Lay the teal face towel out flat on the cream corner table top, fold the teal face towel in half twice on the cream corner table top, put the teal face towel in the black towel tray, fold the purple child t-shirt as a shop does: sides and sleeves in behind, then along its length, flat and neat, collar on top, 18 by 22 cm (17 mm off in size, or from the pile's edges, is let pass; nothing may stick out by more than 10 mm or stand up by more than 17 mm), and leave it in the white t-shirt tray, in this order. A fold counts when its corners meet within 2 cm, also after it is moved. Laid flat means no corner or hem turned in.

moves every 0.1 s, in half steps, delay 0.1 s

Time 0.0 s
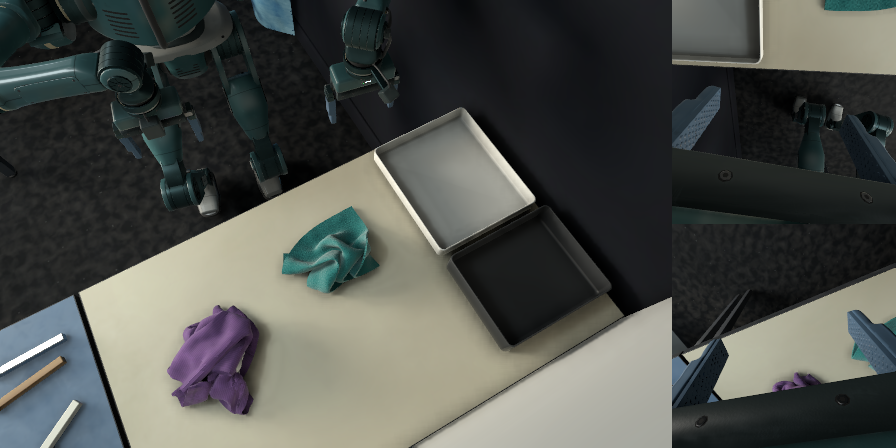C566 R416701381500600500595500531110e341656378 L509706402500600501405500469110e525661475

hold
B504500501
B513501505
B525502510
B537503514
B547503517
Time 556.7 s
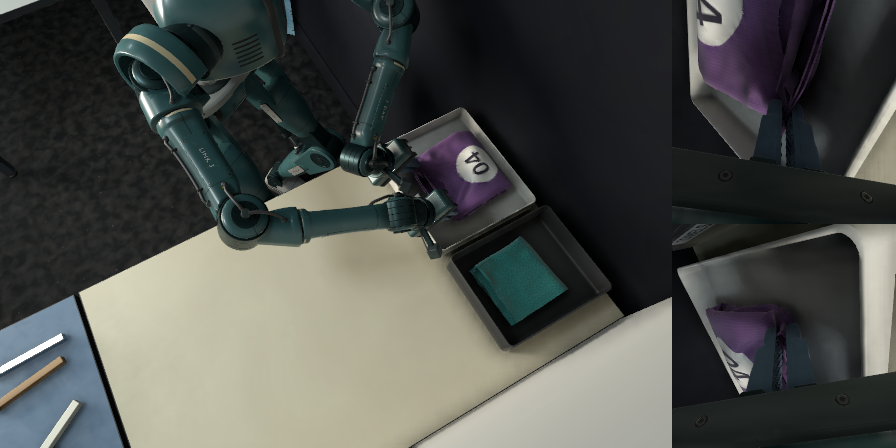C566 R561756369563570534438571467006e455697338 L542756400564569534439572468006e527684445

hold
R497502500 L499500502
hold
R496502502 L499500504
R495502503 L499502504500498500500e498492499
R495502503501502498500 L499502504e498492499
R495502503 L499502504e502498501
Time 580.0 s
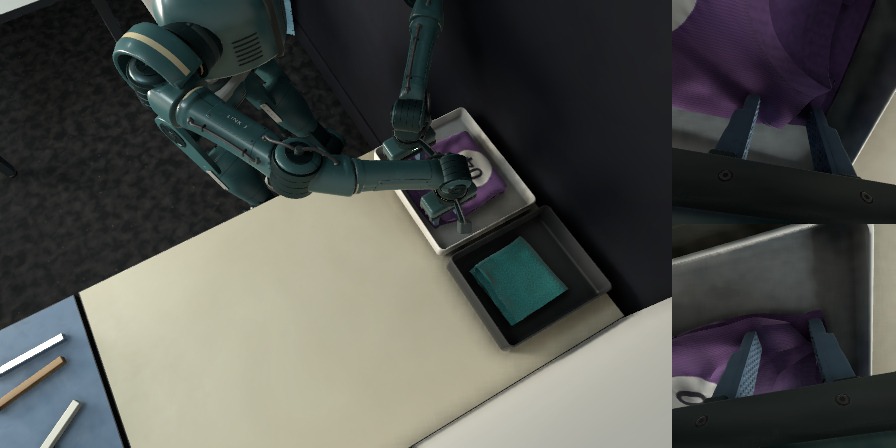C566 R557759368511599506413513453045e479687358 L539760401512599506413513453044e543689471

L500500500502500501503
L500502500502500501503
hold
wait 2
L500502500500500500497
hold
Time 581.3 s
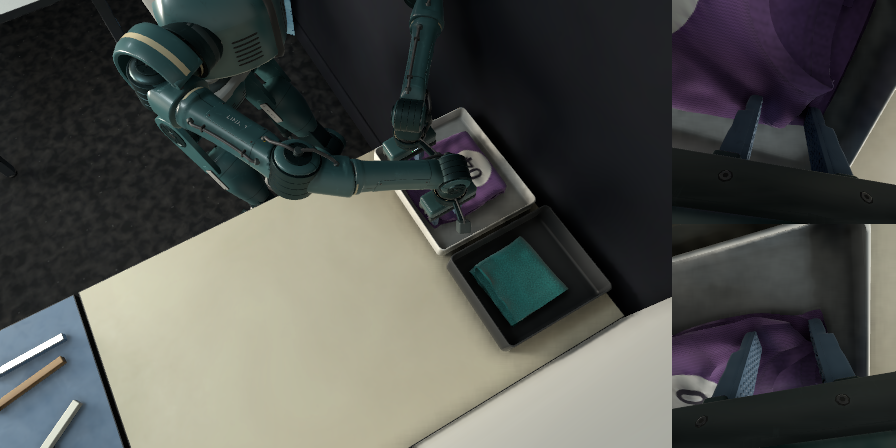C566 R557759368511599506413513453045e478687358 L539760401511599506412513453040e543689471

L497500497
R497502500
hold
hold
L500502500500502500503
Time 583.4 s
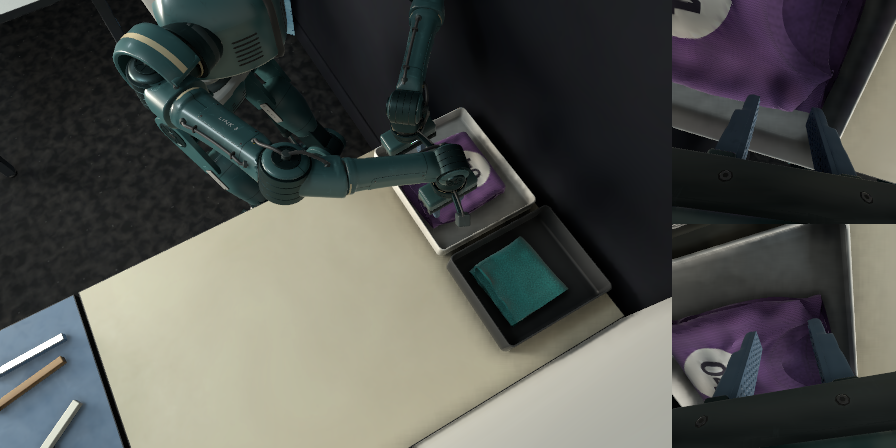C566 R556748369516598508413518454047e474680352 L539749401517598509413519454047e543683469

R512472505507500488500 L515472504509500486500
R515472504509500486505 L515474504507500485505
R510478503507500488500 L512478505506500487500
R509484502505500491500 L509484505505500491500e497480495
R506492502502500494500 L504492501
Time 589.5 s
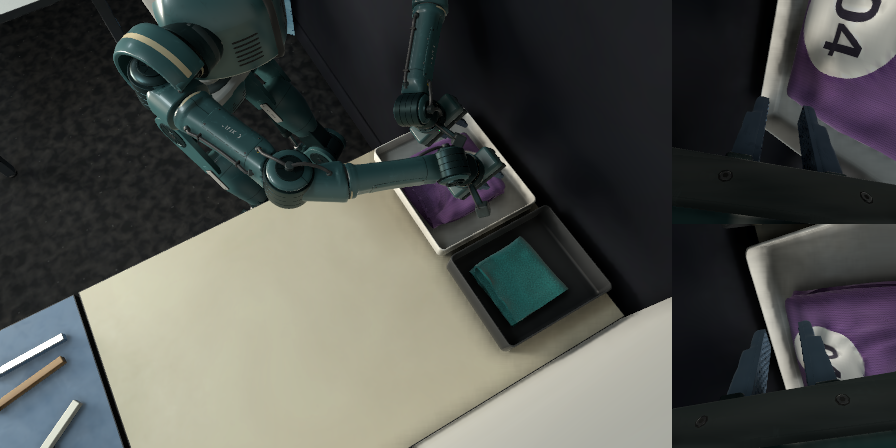C566 R581739381559576528433565464032e475689354 L565740414558576530433565465033e543675468

R459474477498500509500 L455472479495500509500
R458476476497500510519 L454476477495500509518
R456478474497498510500 L452480476495500509500
R455482473498498512516 L451482475495500509516
R453484472495500512500 L451482478497500510500
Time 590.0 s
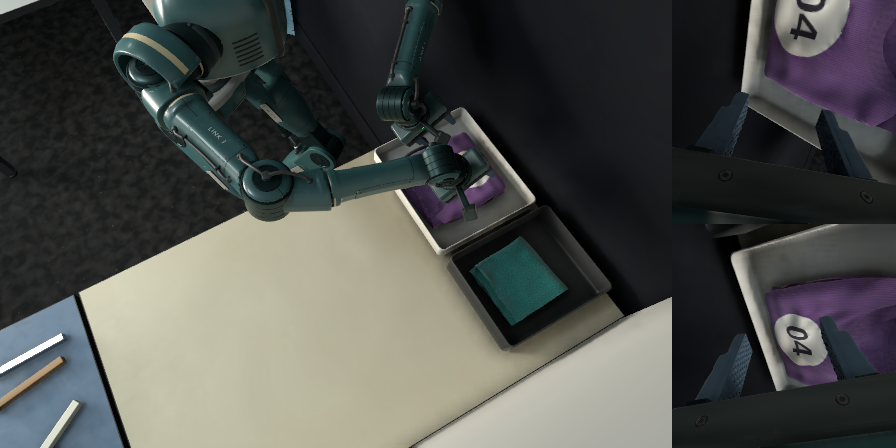C566 R569732374552582526428558461068e468682345 L552733407551582527428557462067e541672465

R452484473495500512514 L449484476495500512515e487482481
R452486473495500512500 L449488476494500511500e487482481
R452492473495500512508 L449492476494500511509e488492483
R462494477495500509500 L460496480495500509500e490498484
R473498483498498506500 L472496484498500506500e493504489
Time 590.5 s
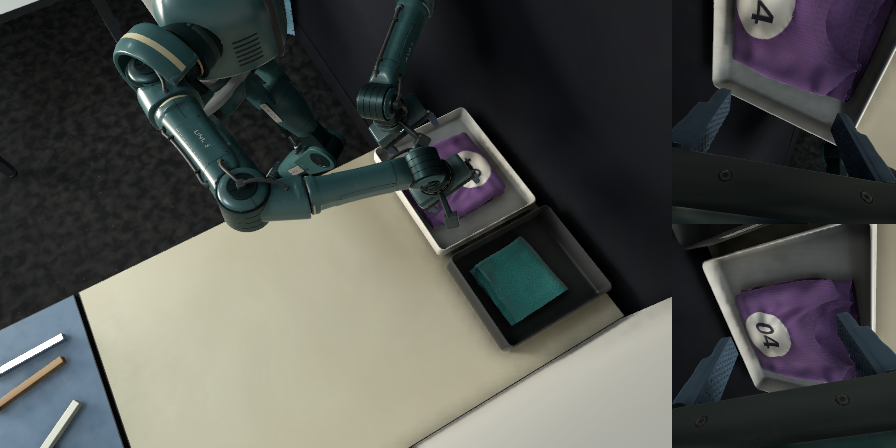C566 R557729367543587523423549459091e460677339 L539730401543587523423549460092e538669460

R486500491 L487498494e497502495
L496502499499500502500
hold
hold
R506502499499500502489 L506502505501500498488
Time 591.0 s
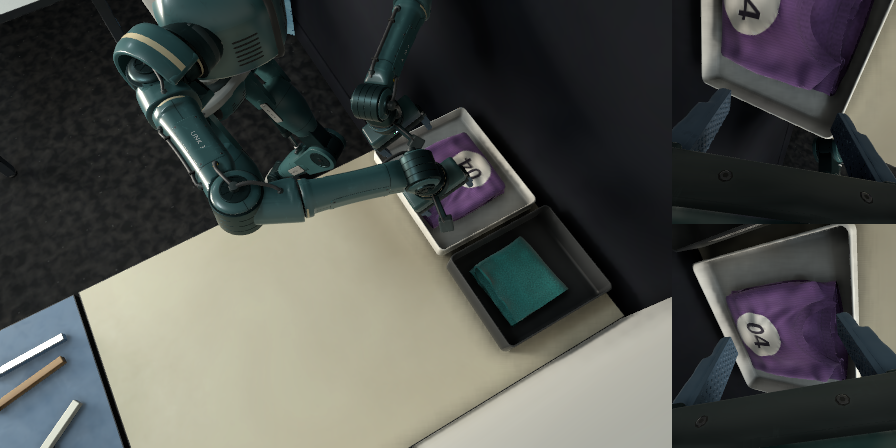C566 R553729365541589522422546458091e457676337 L535729399541589521421546459092e537669458

R510504500499502502466 L510504510504498498465
R517506501 L514506517506498499500e502488507
R523508501500500500460 L516508521506498499460e502480510
R523510501500500500465 L518508522507498498468e504488511
R523512501500500500460 L518512522507498498460e505498509
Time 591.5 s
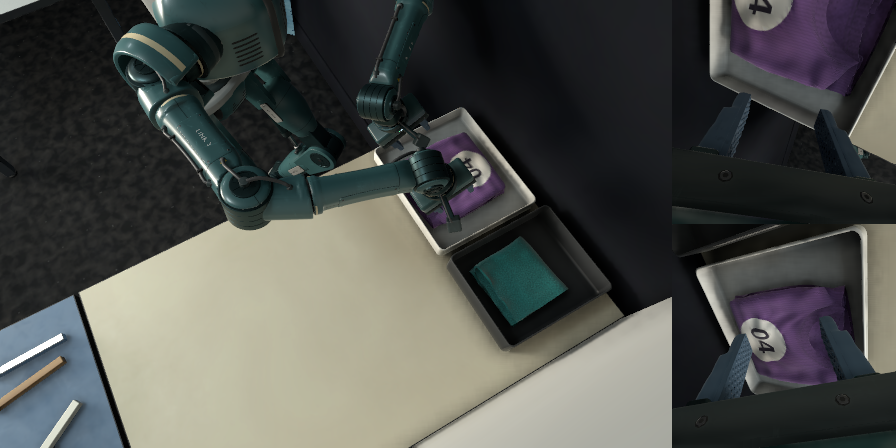C566 R558730365540589521421546459059e461677340 L539731403541587525422548460055e537667460

R521512499500500500465 L519514521506498499500
R523514501500500500463 L517514520506498499467
R521514499 L516514521507498498500
R520516501499500502473 L515516520506500499476
R520518501 L516518518506500499500
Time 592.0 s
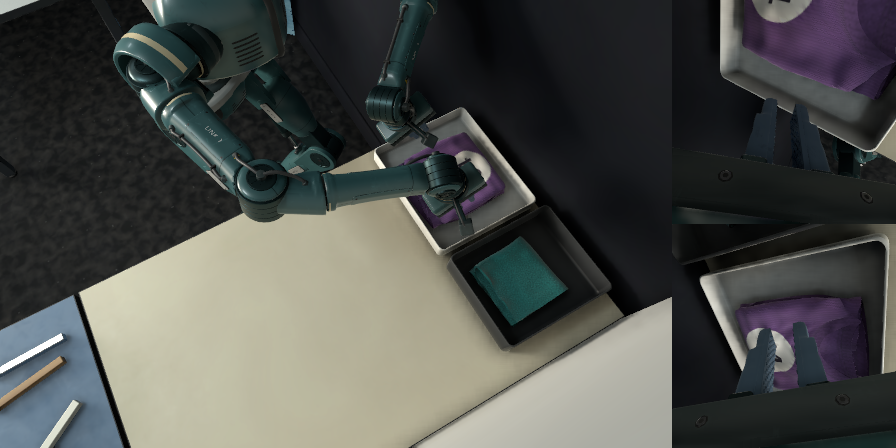C566 R564734365540589521421545459014e466680344 L544735409542585531424552462010e539668462

R518520500 L516520518
R518520500 L514520517503498500500
R517520501 L513520516503498500500
R514522501 L511522515503498500500
R516522500 L511524515504500501500
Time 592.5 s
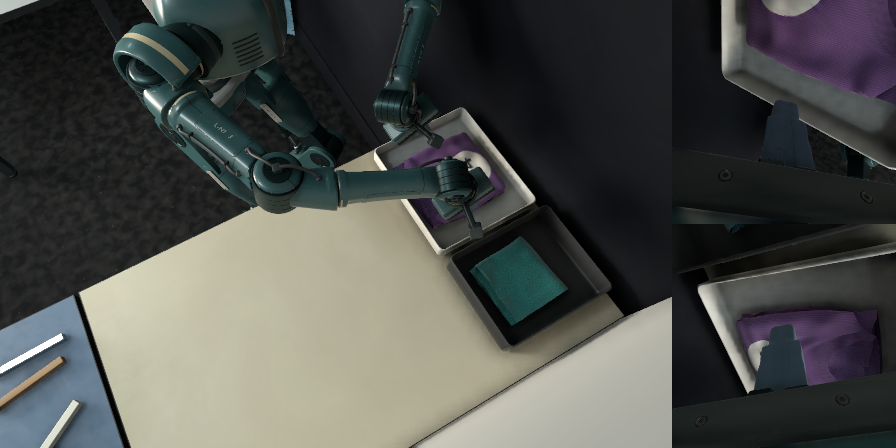C566 R569740365539590521421545458000e472683349 L548740414542584535424553463000e541671465

R514524499 L510524513503500500500
R512526502 L508524512503500500500
R510526500 L507526511
R507528501 L506528508
R504528501 L506528505
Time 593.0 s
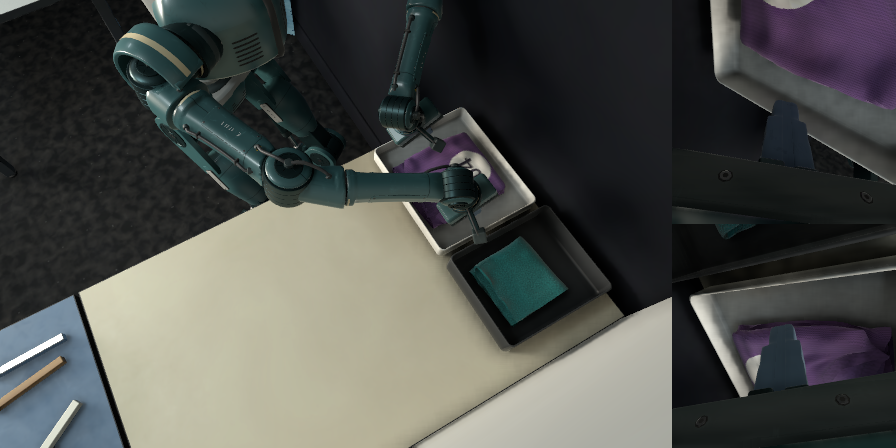C566 R572746365539589521421545458000e475687354 L550747417542583537424554464000e542674466

R504528501 L503528503
R503530500 L502528501
R500530500 L503528500
R500528500 L503530500e496510492
R502528501 L502528501
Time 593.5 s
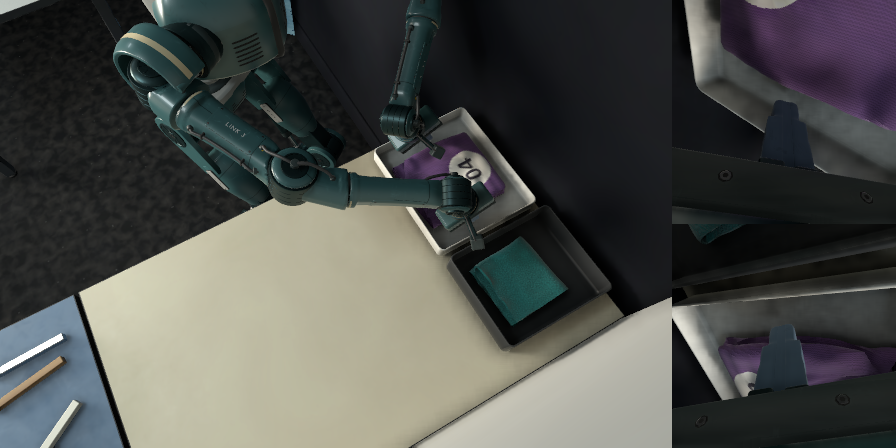C566 R573755365539589521421545458000e477692357 L551755418542583537424554464000e542679466

R502522501 L500520500
R500516500 L500516500
hold
hold
R500500500 L500500500
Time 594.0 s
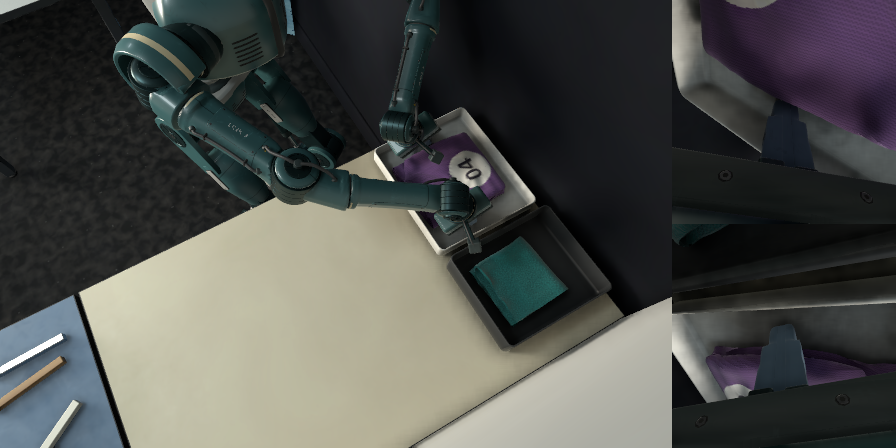C566 R573759366540589521421545458000e477695359 L551760418542583537424554464000e541681464

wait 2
R499500502 L501500498
R497500503 L503500497
R497500503 L501500496
R498500506 L501500493500498500500
R496500507 L504502493
R498498506501500498500 L504502493
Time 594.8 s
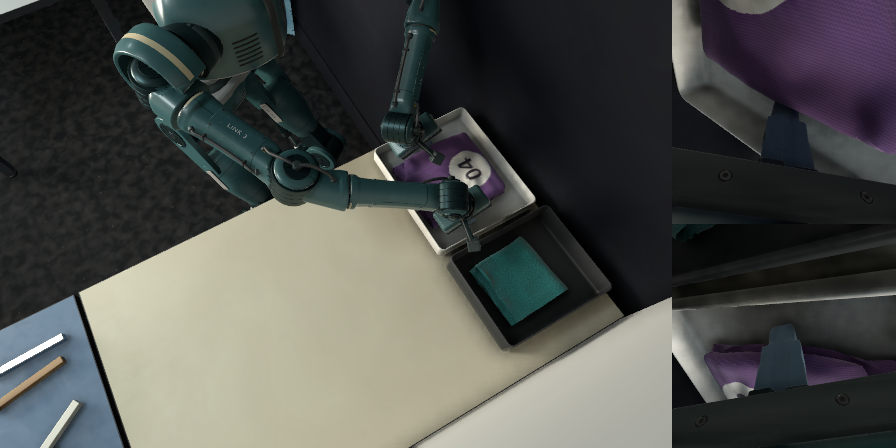C566 R572759366539589521421545458000e477694358 L551760417542583537424554464000e541682464

R498498506 L504500493
R496500507 L504500493
R496500507 L504500493
R498500506 L502500494
R498500506 L502500494
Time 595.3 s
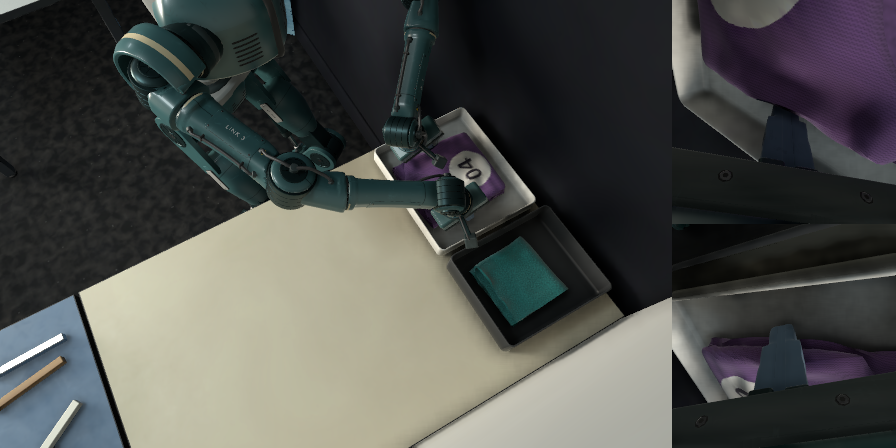C566 R571759368540589521421545458000e476694356 L552760415542583537424554463000e540682462

hold
R499500502 L501500498
hold
hold
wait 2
R502500494 L496500507
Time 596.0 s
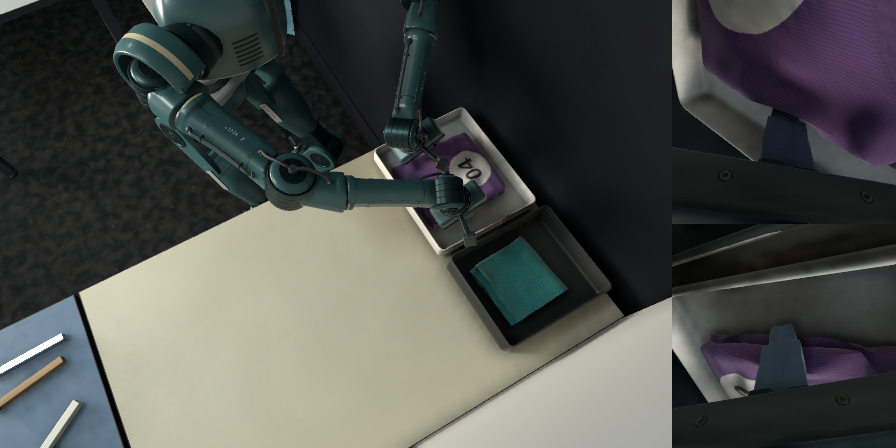C566 R571759369540589521421545459000e475694356 L553760414542583537424554463000e539683462

R506498487498498499500 L494496513500502500500
R506488487 L493486512
R503478490 L492476509
R502468491 L493468505
R499466494 L494466501
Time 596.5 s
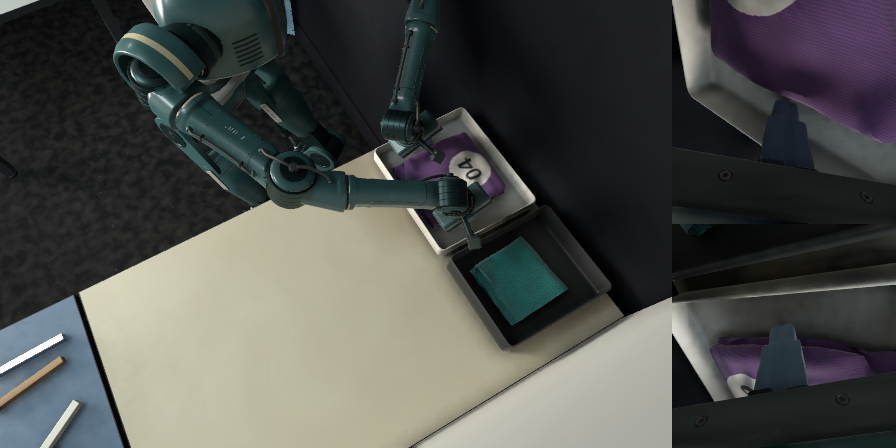C566 R572756367540589521422546458000e476693356 L551756417542583537424554464000e541680464

R495466496 L494466498
R494466498500500500510 L493468496500500500510
R494466498500500500508 L491468495500500500508
R491468498500500500512 L492468491500500500512
R488468498 L490468490497500500500e495474493
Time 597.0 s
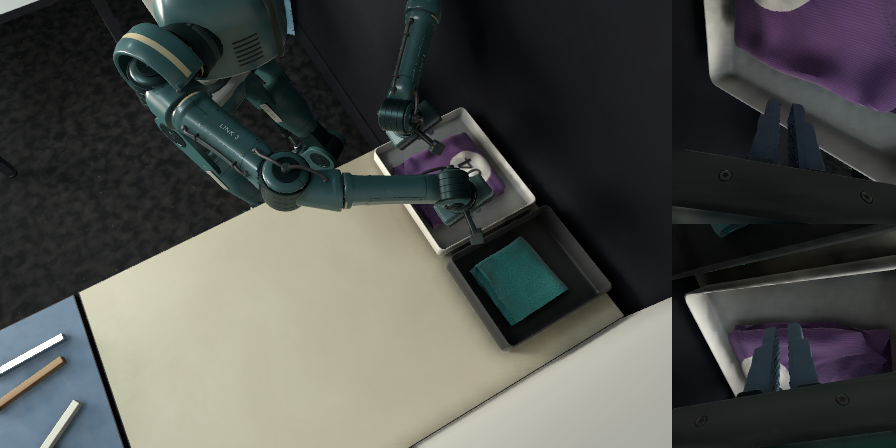C566 R571746366540589521422546458006e474688353 L549747416542583537424554464006e541676465

R486470499500500500516 L490468487497500500514e495476496
R484472500 L489470485497502500500
R484472497502500501512 L487472484496502502512
R483474499 L486474483494500501500
R481474498500500500514 L484476482494500501514
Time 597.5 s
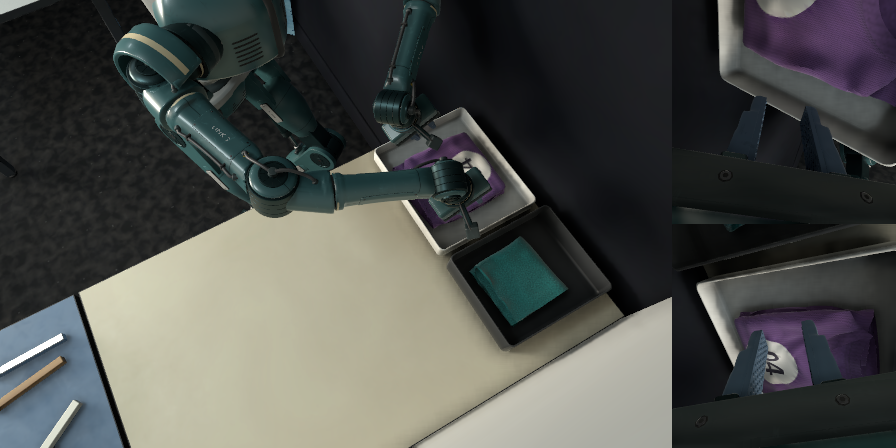C566 R566738365540589521422546458034e470683348 L546739412542585533423552463034e540670464

R480476499 L483476480494502501500
R478478498500500500517 L481478479494502501517
R477478497 L479480478
R477482497500500500519 L479482478496500499519
R474484497501500498500 L479484478494500501500
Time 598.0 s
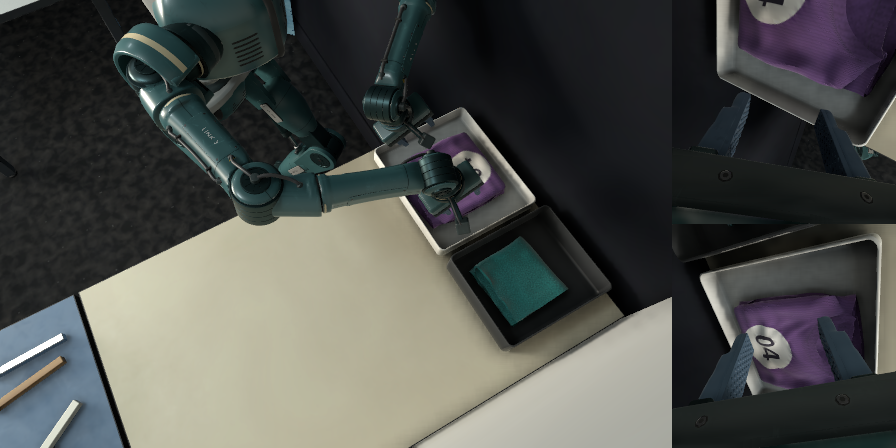C566 R560732365541589521422546458064e464679342 L541732406542586529423550461064e538668461

R474484497501500498520 L479486478494502501520
R474486497 L478486477494502501500
R476490498500500500513 L478488477494502501513
R478492498 L483492480494500501500e489490485
R484494500 L486494486
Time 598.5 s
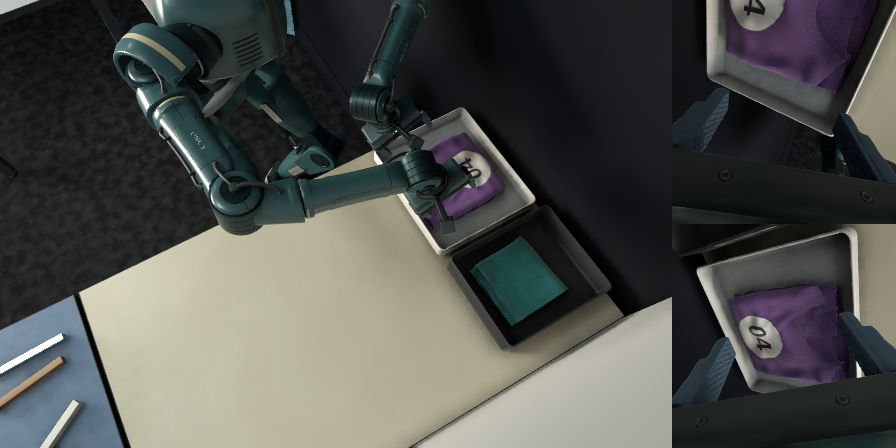C566 R554728364542588521422547458096e457677337 L535729400542588524422548459096e536667458

R492498501501498498500 L494498492497500500500
hold
R500500500
L499500502
R498498499
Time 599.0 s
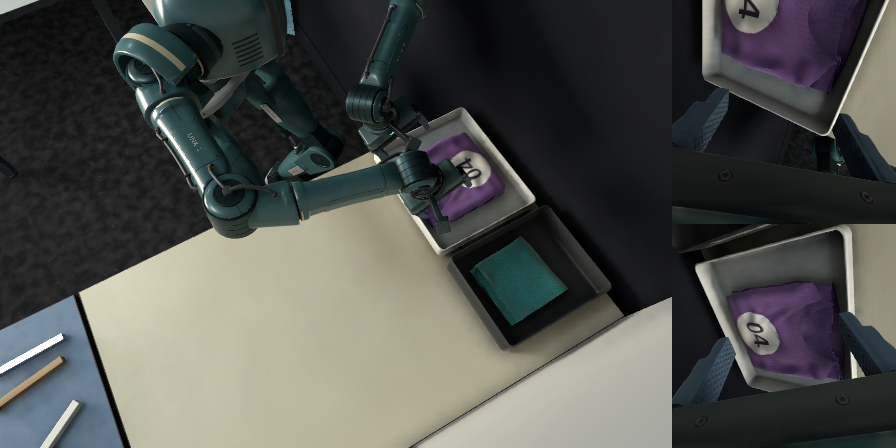C566 R552727364542588522423547458096e455677336 L534728398541588522422547458096e534665456

R486494499499500502500 L493494502
R470490499497498503500e480482489 L486488501499500502500
R453484497496496505500 L477482502499500504500
R441478496495496506500 L472478505499500504500e496478502
R436476496495496506500 L468476507497500503500e495472503
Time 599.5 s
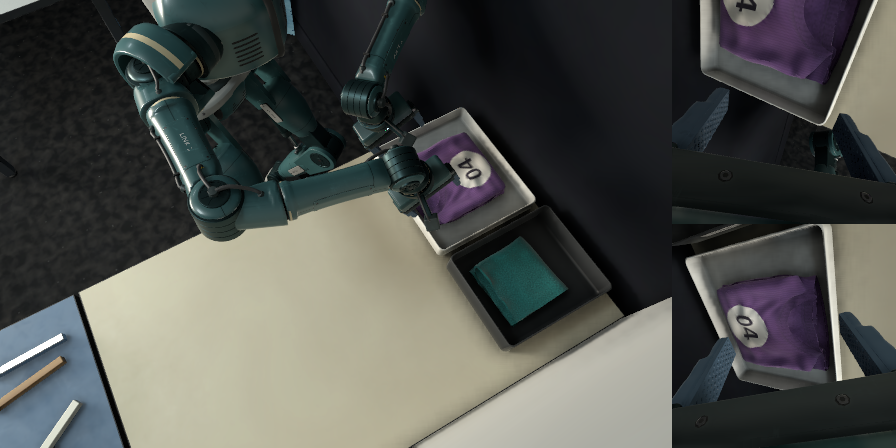C566 R544725363539590521422544455096e451674333 L530725399540589522421545458096e534664457

R434476498495496506503 L466476506496500505503
R434478498495496506500 L468476504498500506500e495476503
R436476496495496506500 L469476506499500504500e489466501
R436476496496494507500 L468476504499500504500e490470502
R434476498498494506500 L468476504498500506500
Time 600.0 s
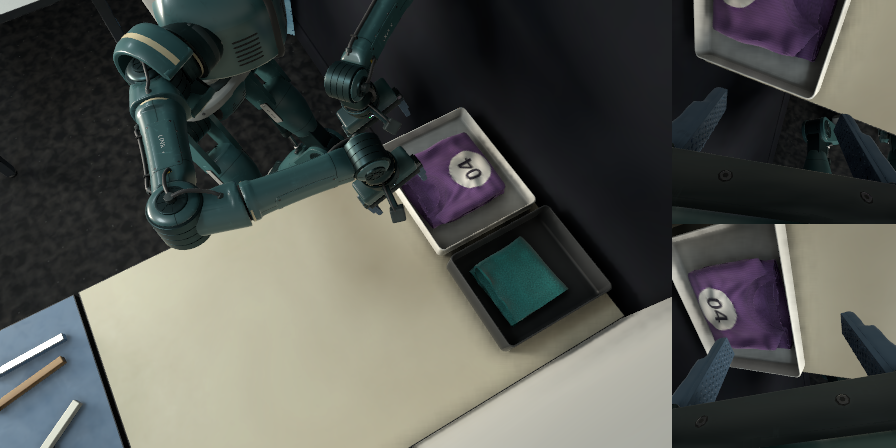C566 R528719362534592517422538451099e437669328 L522719400537591519420541457099e533656457

R437476497496496505500 L469478506498500506500
R434476498495496506500 L469476506499500504500
R434476498496494507500 L466476506497500503500
R437478497496494507500 L468478504497500503500e489472504
R450482498496496505500 L476482504499500504500e486470501
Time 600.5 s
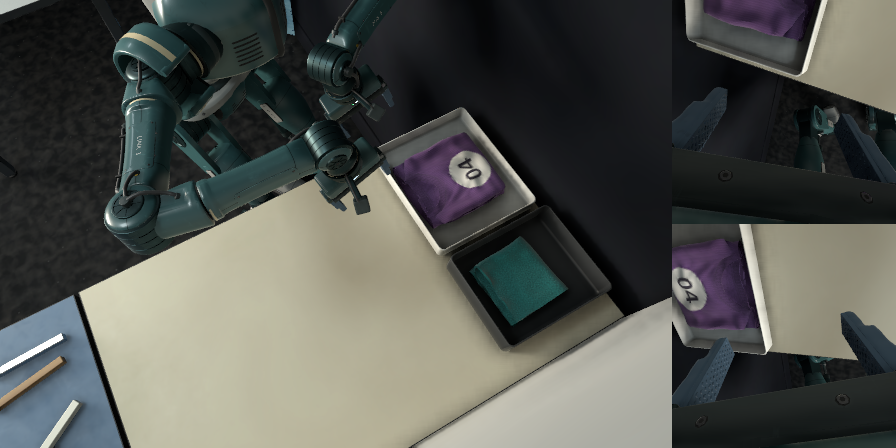C566 R508711362528595515423532445099e424667326 L512712402532593517418536457099e531652458

R463488498496498505500 L482486503499500504500e490478502
R481494498 Le496490502
L499498502
hold
hold
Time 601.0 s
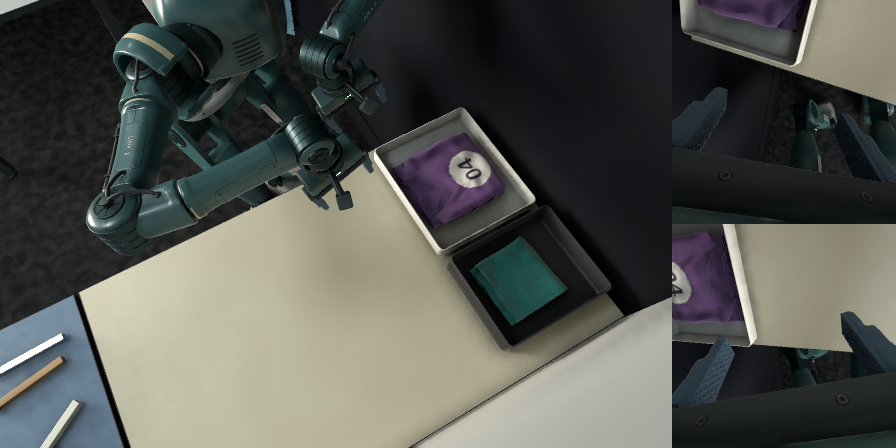C566 R501709361525596514423529443099e418666325 L509709403530594516417534456099e529647458

hold
hold
hold
hold
hold
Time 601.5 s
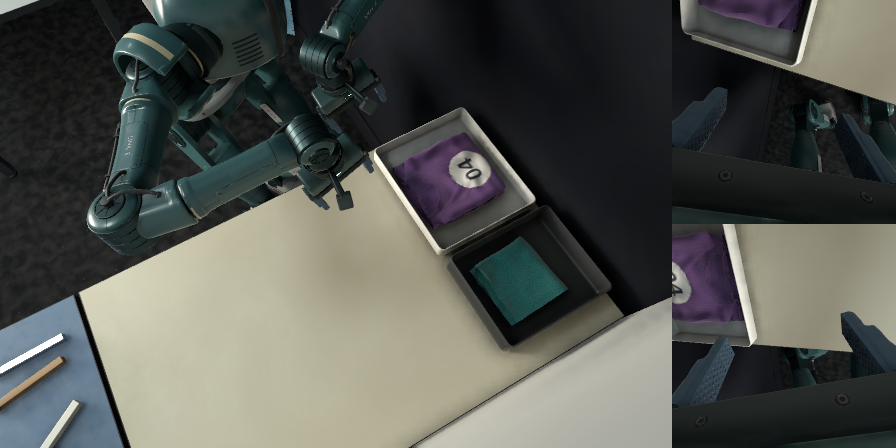C566 R501709361525596514423528443099e418666325 L509709403530594516417534456099e529647459

hold
hold
hold
hold
hold
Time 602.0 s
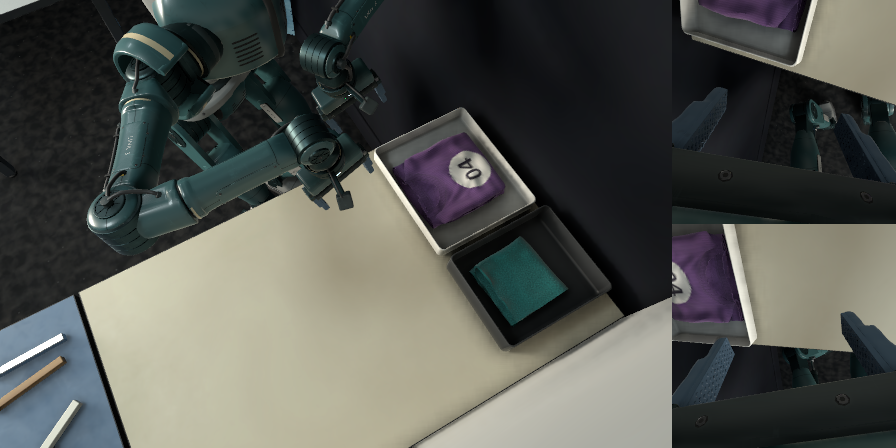C566 R501709361525596514423528443099e418666325 L509709403530594516417534456099e529647459

done
